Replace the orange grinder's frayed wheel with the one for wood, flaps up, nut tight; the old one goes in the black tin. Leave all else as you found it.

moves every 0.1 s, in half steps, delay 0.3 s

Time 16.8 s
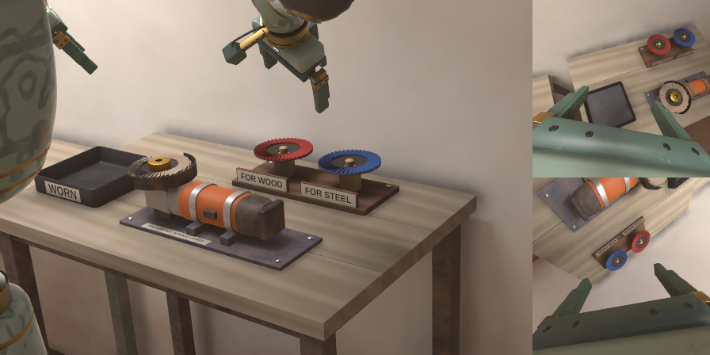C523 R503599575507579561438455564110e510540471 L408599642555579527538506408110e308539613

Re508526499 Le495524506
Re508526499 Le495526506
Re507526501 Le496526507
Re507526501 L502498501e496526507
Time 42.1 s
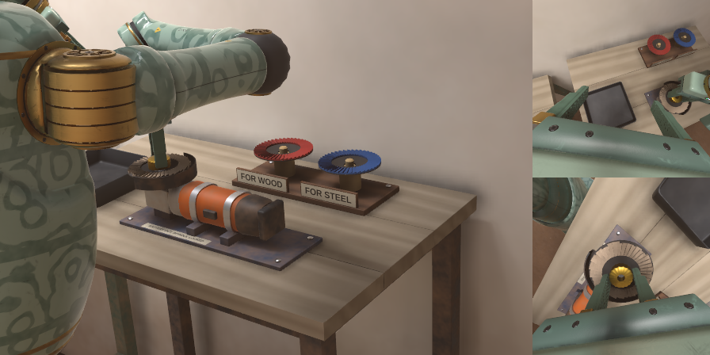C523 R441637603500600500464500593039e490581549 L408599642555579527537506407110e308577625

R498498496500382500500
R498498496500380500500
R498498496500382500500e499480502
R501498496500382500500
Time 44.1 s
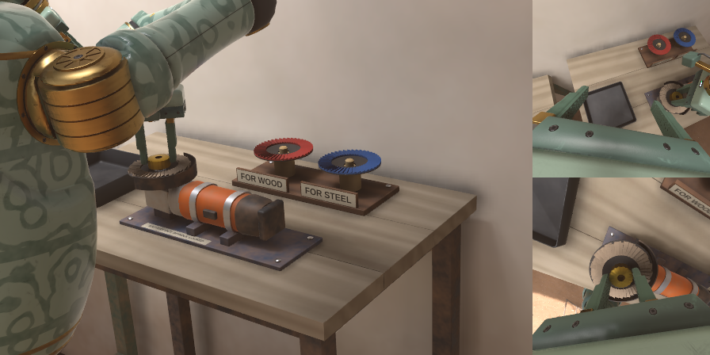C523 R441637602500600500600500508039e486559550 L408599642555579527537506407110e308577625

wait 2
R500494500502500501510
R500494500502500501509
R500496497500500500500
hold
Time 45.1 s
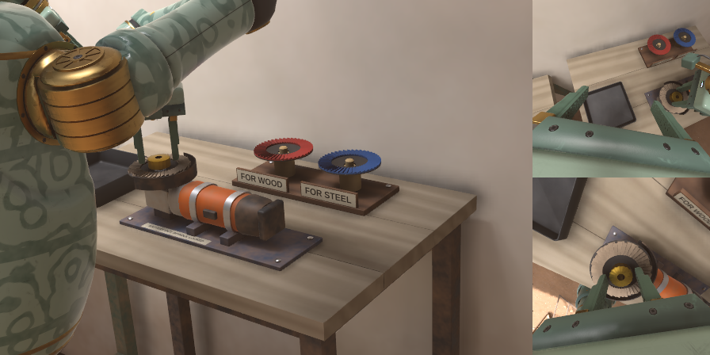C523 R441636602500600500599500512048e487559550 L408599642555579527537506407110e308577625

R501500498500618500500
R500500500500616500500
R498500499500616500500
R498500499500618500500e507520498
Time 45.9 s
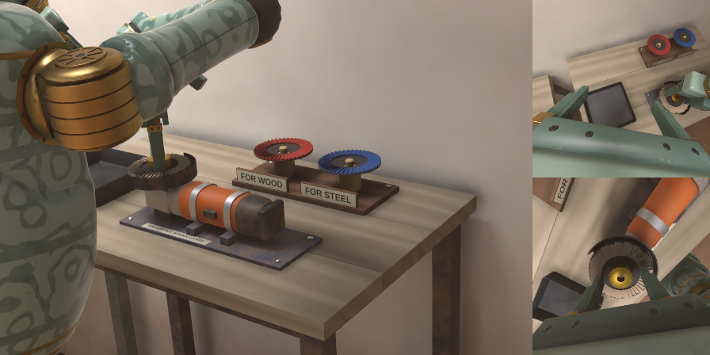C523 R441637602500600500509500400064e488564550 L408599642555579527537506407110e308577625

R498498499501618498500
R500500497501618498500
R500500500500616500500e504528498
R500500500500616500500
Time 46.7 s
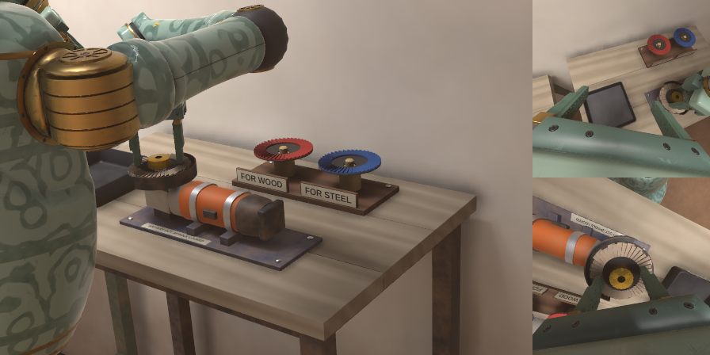C523 R441637602500600500401500514064e490573549 L408599642555579527537506407110e308577625

R500500500500618500500
R498498499500616500500
R498498499500608500460e497532497
R500500500500568500460
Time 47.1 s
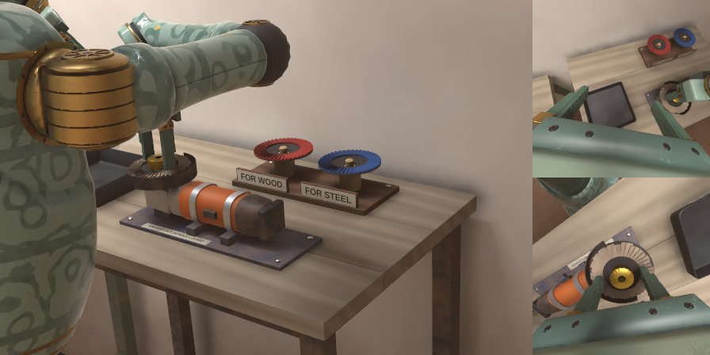C523 R441637602500600500449500586064e490578549 L408599642555579527537506407110e308577625

R501500498498524499460
R500500497498502499490
R500500497500490500490
R500500497500448500490
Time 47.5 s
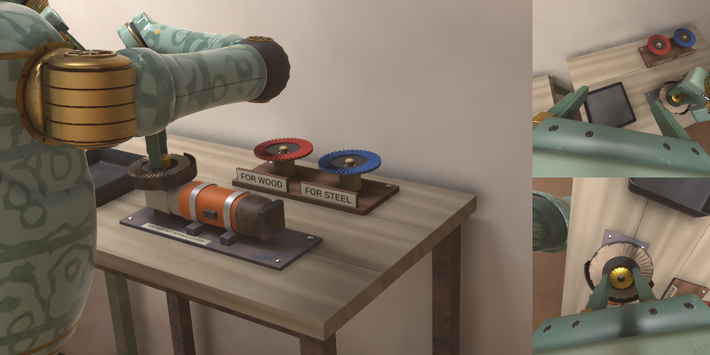C523 R441637602500600500511500599039e490584548 L408599642555579527537506407110e308577625

R500500497498404499500
R500498497498386499500
R500498497500382500500
R500498497500382500500
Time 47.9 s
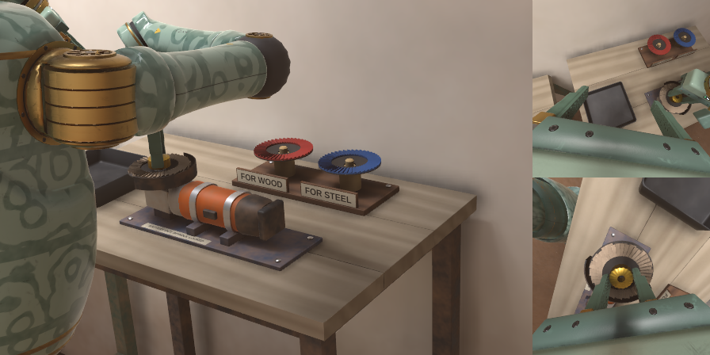C523 R441637602500600500484500599039e490582548 L408599642555579527537506407110e308577625

R500498497500382500500
R500498497500382500500
R500498497500382500500
R500498497500382500500e499482502
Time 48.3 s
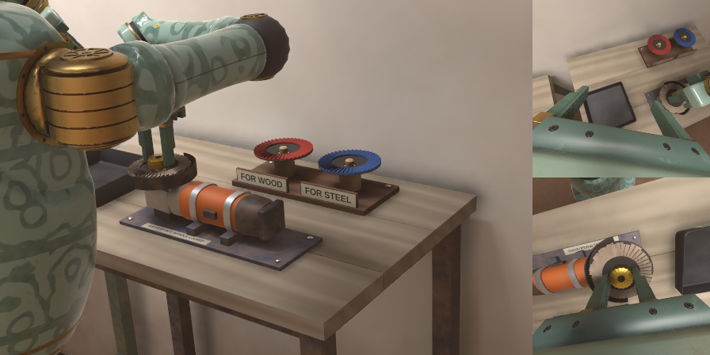C523 R441637602500600500413500549039e490576549 L408599642555579527537506407110e308577625

R500496497500384500500
R500496497500384500500
R500496497500382500500
R500496497500382500500
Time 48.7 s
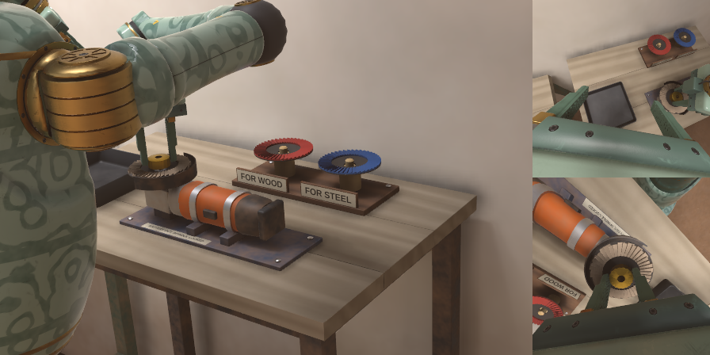C523 R441637602500600500407500463039e489570549 L408599642555579527537506407110e308577625

R500496497500382500500
R500496497500382500500
R500496497500382500500
R500494497500382500500
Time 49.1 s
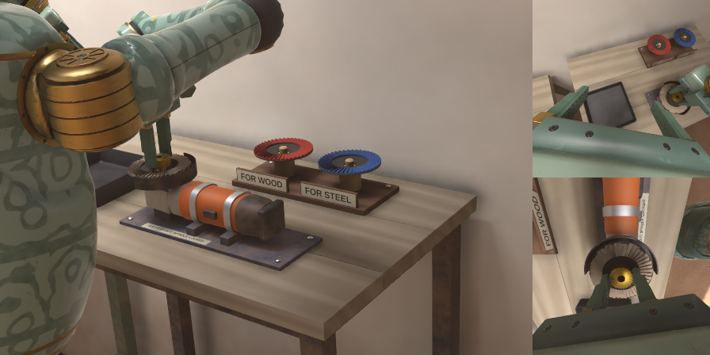C523 R441637603500600500471500404039e489566550 L408599642555579527537506407110e308577625

R500494497500382500500
R500494497500384500500
R500494497500384500500
R500494497500382500500
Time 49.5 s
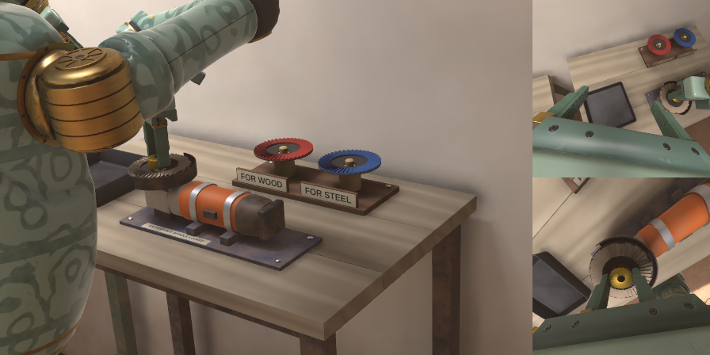C523 R441637603500600500557500418039e487562550 L408599642555579527537506407110e308577625

R500494497500390500500
R500494497500432500500
hold
hold
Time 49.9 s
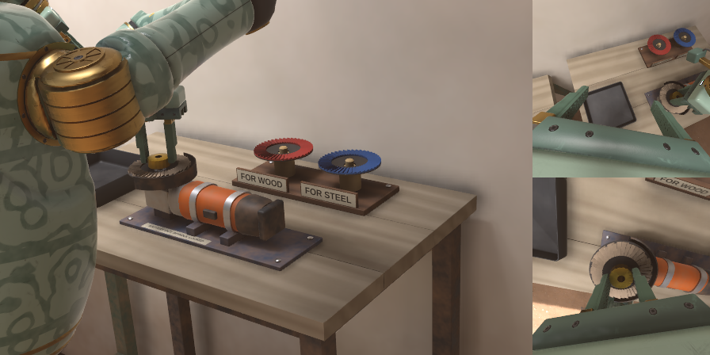C523 R441636602500600500600500493039e486559550 L408599642555579527537506407110e308577625

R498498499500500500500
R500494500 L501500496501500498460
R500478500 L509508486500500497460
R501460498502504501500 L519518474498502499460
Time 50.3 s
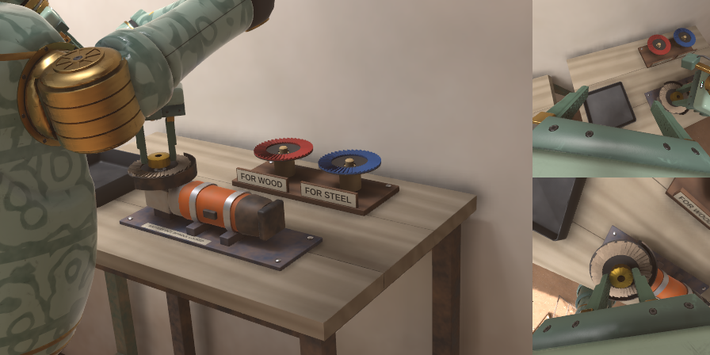C523 R441636602500600500599500512039e486558550 L408599642555579527537506407110e308577625

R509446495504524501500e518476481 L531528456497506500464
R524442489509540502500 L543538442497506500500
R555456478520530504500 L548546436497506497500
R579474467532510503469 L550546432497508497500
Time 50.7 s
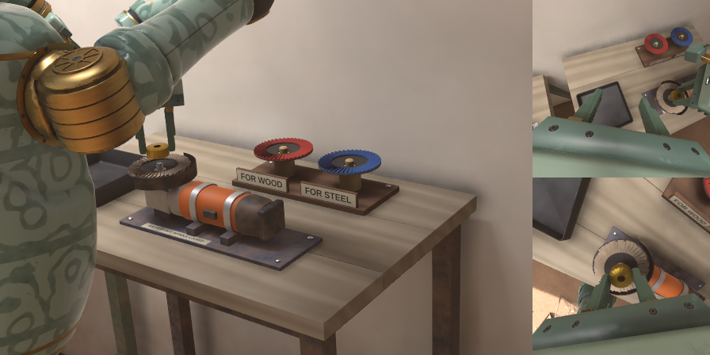C523 R442628602500600502600500505039e488554548 L412603636556579525535505407035e311579626

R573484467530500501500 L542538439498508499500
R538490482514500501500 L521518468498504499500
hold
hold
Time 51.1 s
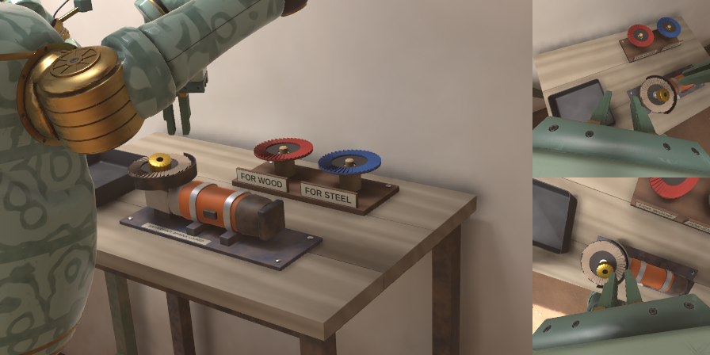C523 R454622597499598519600502492000e500550536 L421612624558579521531502405034e319584629

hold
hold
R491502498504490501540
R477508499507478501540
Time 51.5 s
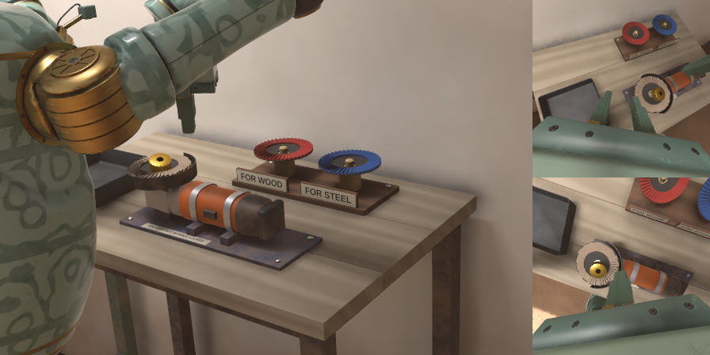C523 R457621596499597522600503492000e504550530 L422613622559579520530501405034e322586629

R463514498512464502540
R454518499516454503515
R454522499517454501500
R458526501517458501500
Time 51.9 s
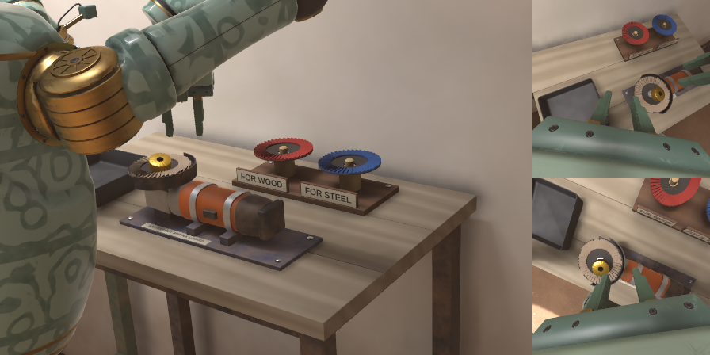C523 R454622596496597526600504504049e505551530 L422613622558579520530502405034e322586629

R471530507511470499500
R487530510505484497500
R495518506501494498500
hold
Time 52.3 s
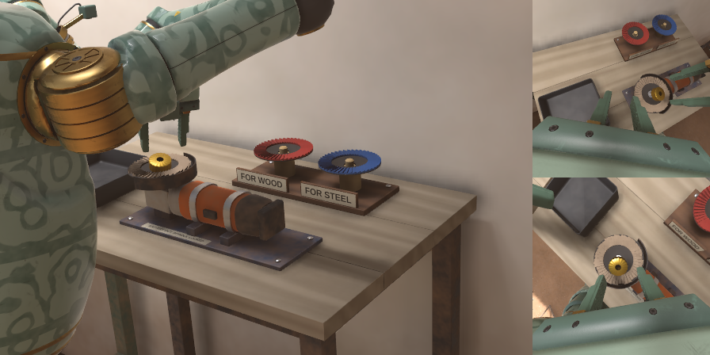C523 R444628596485593534593502536054e505556531 L422613622558579520530502405034e322586629

hold
hold
hold
R496512505
R494522511
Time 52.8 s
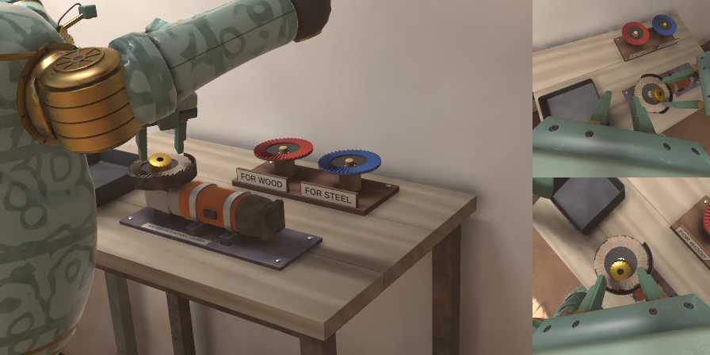C523 R443631597484593534591500541054e505559534 L422613621558579520530502405034e322586629

R494524511
R495520509
R497512503
hold
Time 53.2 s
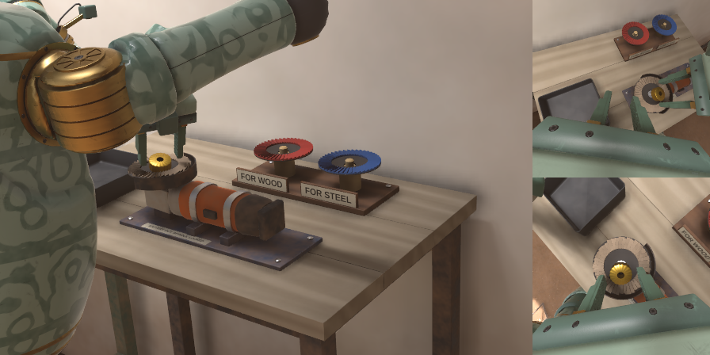C523 R442635599484593534591500541054e504560535 L422613622558579520530502405034e322586629

hold
R500498500500500500460
R500498500500500500460
R500500500500500500460
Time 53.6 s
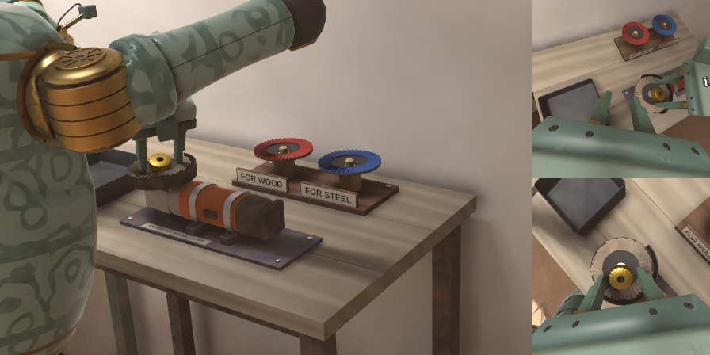C523 R442637600484593534591500541054e503562536 L422613622558579520530502405034e322586629

R498500499500500500490
R498500499500500500490
R498500499500498500490
hold
hold
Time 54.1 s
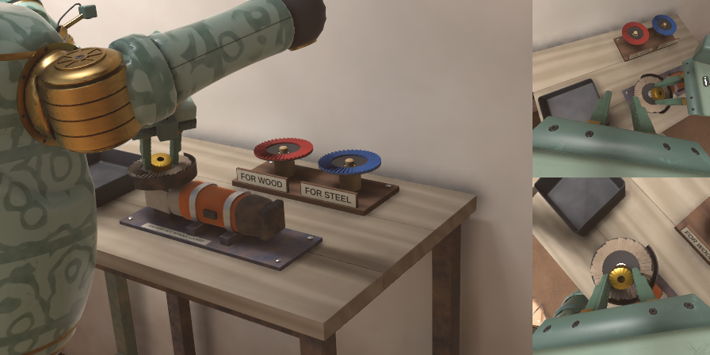C523 R442637600484593534591500541039e503562536 L422613622558579520530502405034e322586629

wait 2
R501482498500504500500
R503462497500506503500 L501502496
R512442492502512504500 L511510483500502500500
R528434484502516504500 L524520468500504500500
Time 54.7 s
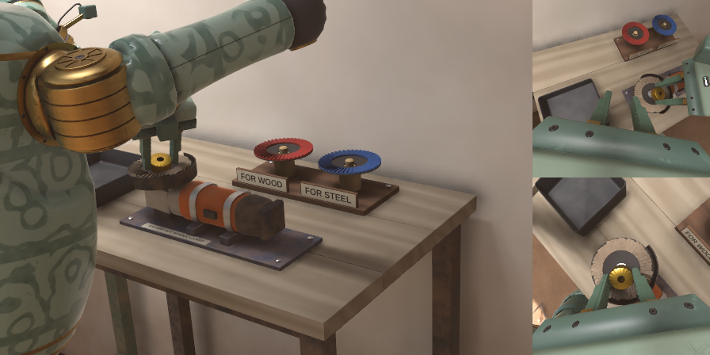C523 R442637600484593534591500541039e503562536 L422613622558579520530502405034e322586629

R555448478507520504500 L538536451497506500500
R575466471512524505500 L547550446497506500500
R586476467513524506500 L542552465
R588478466515524504500 L527542489500502500500
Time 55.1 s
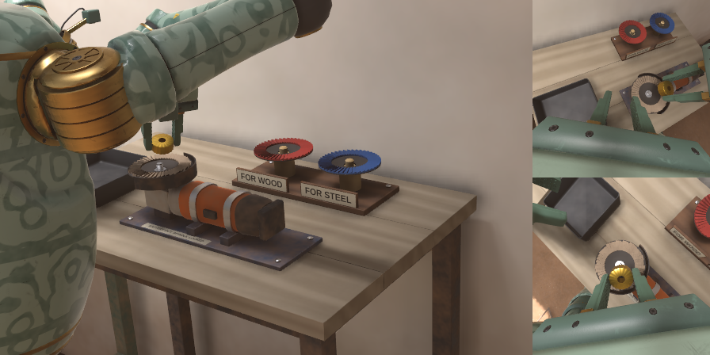C523 R445626598485592536594502533039e506556531 L425616618559579519529501404034e325588630

R583478468515524504500 L511524499
R585480469513524506500
R583480468513522506500
R577482470513520506500
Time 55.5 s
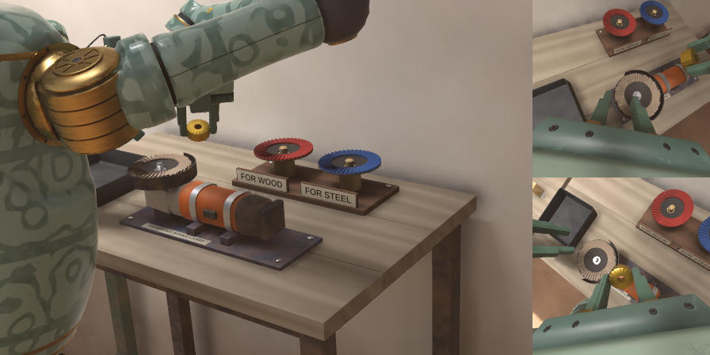C523 R463620591489587548599503516039e516556511 L433626611559579516526500403034e335595630

R560486477511516506500
R540488486507510504500
R519494492504506501500
R505498497
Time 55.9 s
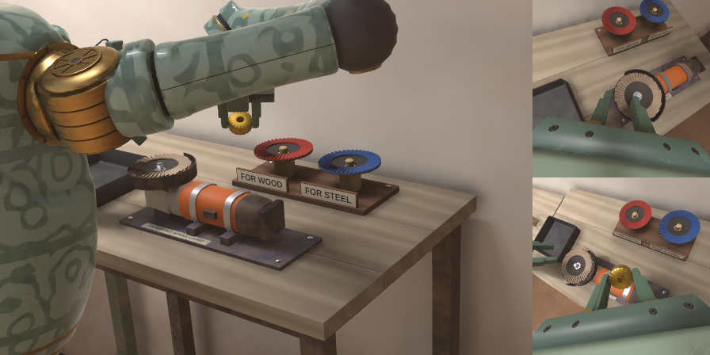C523 R481615584495581559600507499039e521560490 L434627611559579516526500403034e335596630

hold
hold
hold
hold
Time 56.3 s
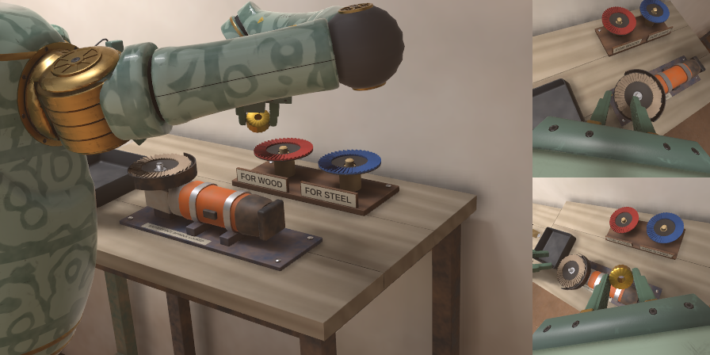C523 R487614582496579562599509494039e521562483 L433627611559579516526500403034e335596630

R497496500 L498498499
hold
L499498502
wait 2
L510512500
L520524504
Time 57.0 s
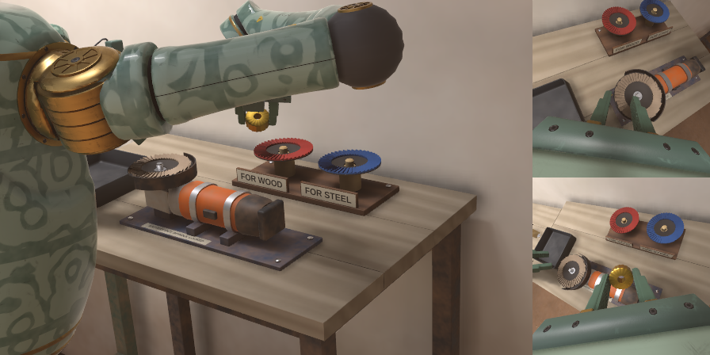C523 R487614582496579562599509495039e521561484 L433627611559579516526500403034e335595630

L523530506
L522532505
L517528504
L513522503
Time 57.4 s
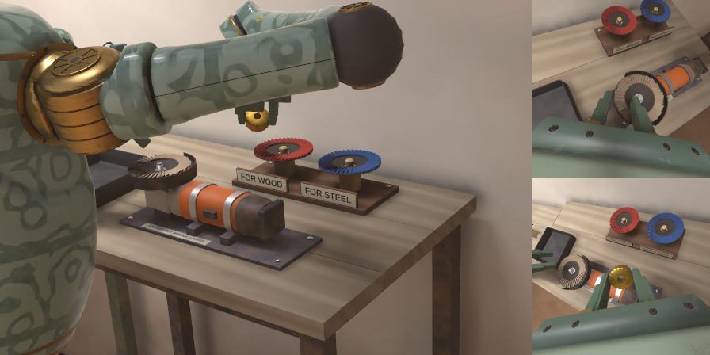C523 R487614582496579562599509494039e521561484 L436630611559579516526500403034e337597630

L507512501
hold
hold
L498498499501500498466
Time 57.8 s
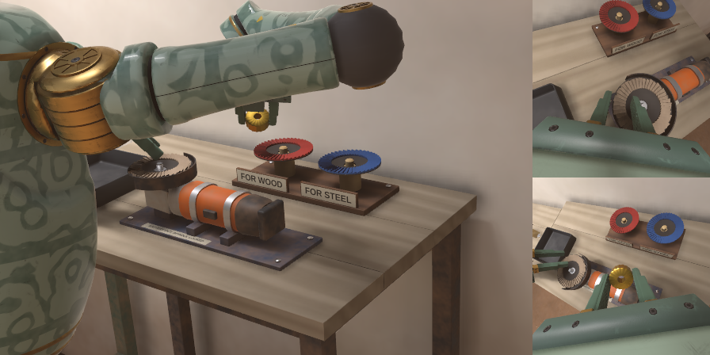C523 R487614582496579562599509495039e521561484 L440636613559579516526500403034e340601628

hold
L500500500500500500500
hold
hold
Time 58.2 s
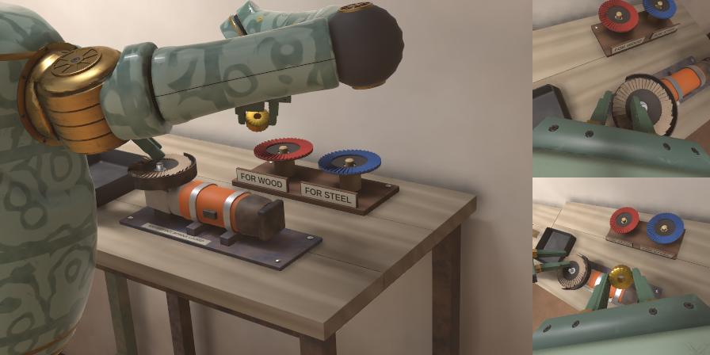C523 R487614582496579562599509495039e521561484 L440637613560579516526500403034e340601628

hold
L501480498
L500462500
L491452508500496500500
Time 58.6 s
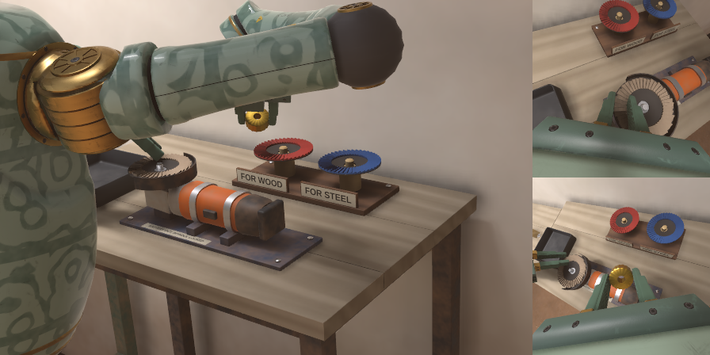C523 R487614582496579562599509495039e521561484 L440637613559579516526500403022e340601628

L475452524500492500500
L455468546499486502500
L438488566499480502500
L430500572500478500500
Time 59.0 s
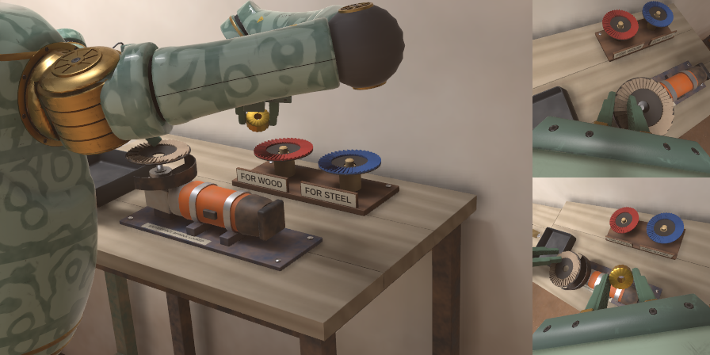C523 R487614582496579562599509495039e521561484 L439629614559579517528501404022e340598630

L430504572500478500500
L432510571501480498500
L432518571501482498500
L431530568500482500500
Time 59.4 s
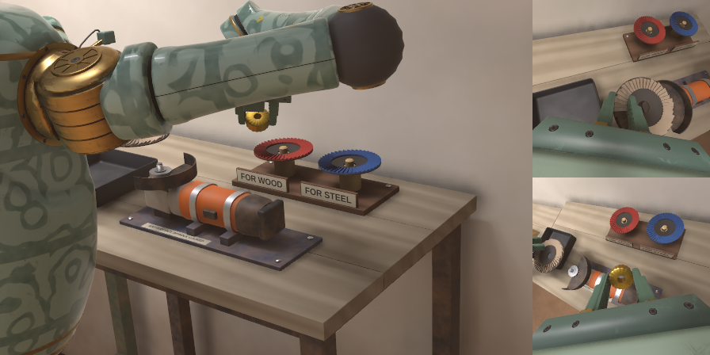C523 R487614582496579562599509495039e521562484 L426626629556579525541500409022e327593629

L435540566500484500500
L441546560500486500500e458492479
L447546552502488501500e466492482
L457538540502492501500
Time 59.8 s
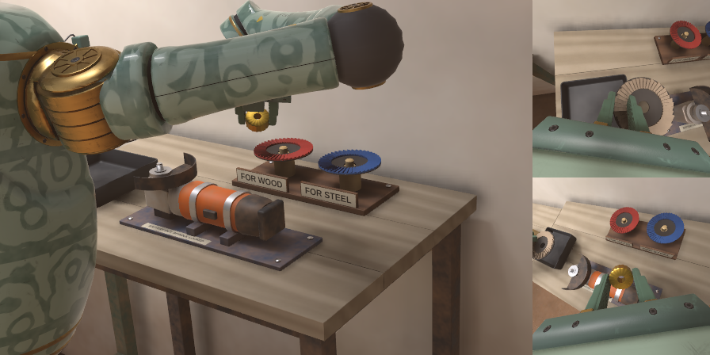C523 R487614582496579562599509495039e521561484 L411632645552579533554500416022e312592624

L472526528500494500500
L486512514
L495502503
hold
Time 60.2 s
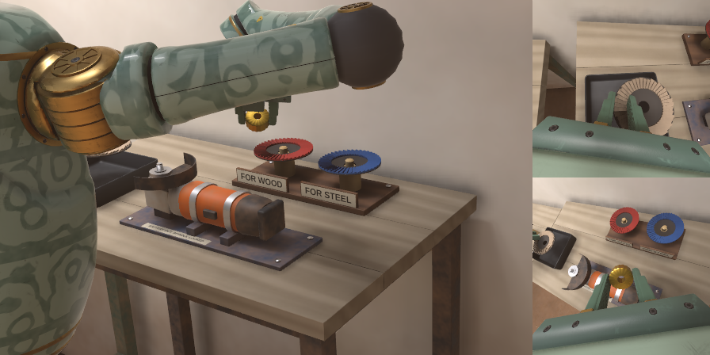C523 R487614582496579562599509495039e521561484 L401641656549579537560500420022e304590620

hold
L499514494
L498530493
L497546495501500498500
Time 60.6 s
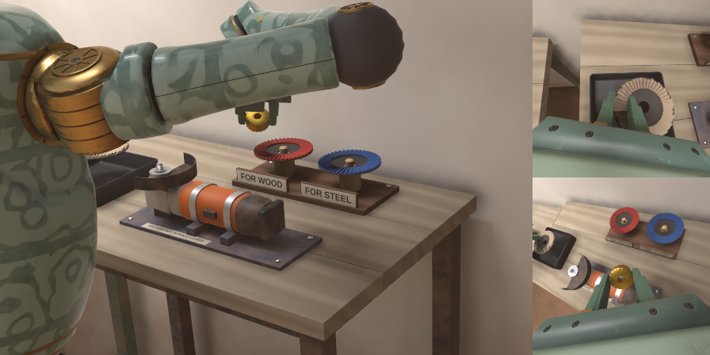C523 R487614582496579562599509495039e521561484 L400642657549579537561500421022e303590619

L498556496
L500550497
L498538499
L498526499
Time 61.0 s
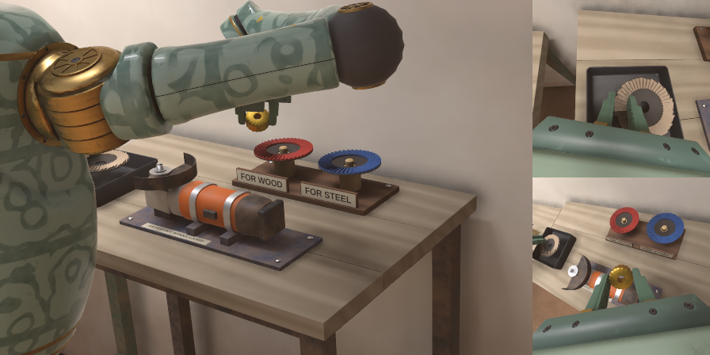C523 R487614582496579562599509495039e521561484 L399650656549579538561500421022e303593618

L498518499
L500510497
hold
hold
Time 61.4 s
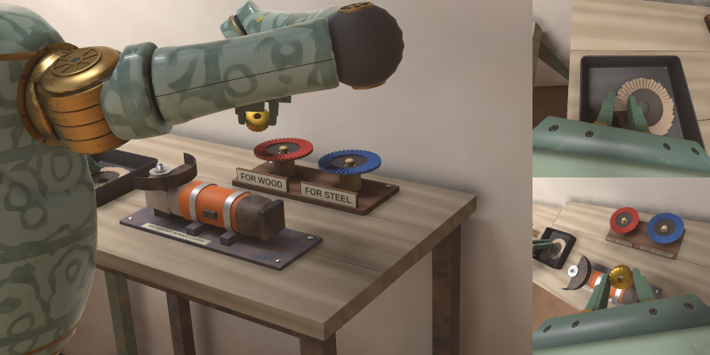C523 R487614582496579562599509495039e521561484 L399658656549579538561500421022e304597618

L500500500500500500512
L498494499
L498478499
L498456496
L497432495
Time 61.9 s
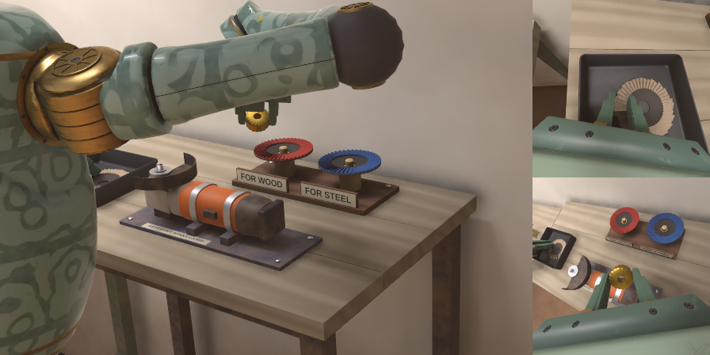C523 R487614582496579562599509495039e521561484 L399659656549578538561500421028e304598618

L505416494
L532418493499502502500
L560432490499504502500e544494531
L582450492500506500500e568504537
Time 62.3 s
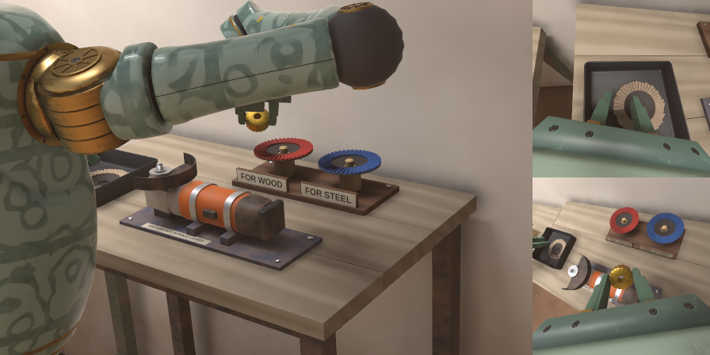C523 R487614582496579562599509495039e521562484 L399650655549578538561500421034e302594618

L593464491500506500500
L597470489500506500500
L597474489500506500500
L599478490501506498500
